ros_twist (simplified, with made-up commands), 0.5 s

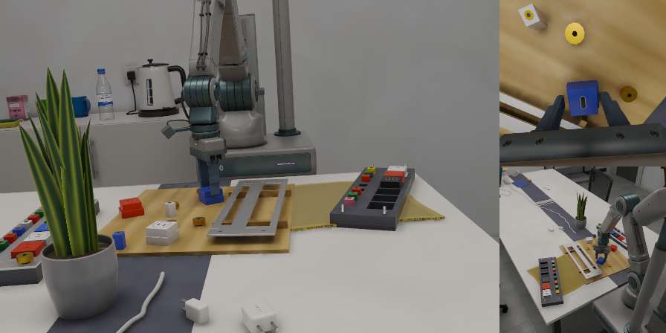R 455 -59 44, 0 0 -100, -89 -45 0, 55. Base. Camera 1643 87 355, -97 -4 -22, -3 100 -7

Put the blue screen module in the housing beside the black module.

twist: {linear: {x: -0.001, y: 0.000, z: -0.002}, angular: {x: 0.00, y: 0.00, z: 0.00}}
gripper: {position: 0.015}
cmd_vel: {linear: {x: 0.000, y: 0.000}, angular: {z: 0.000}}
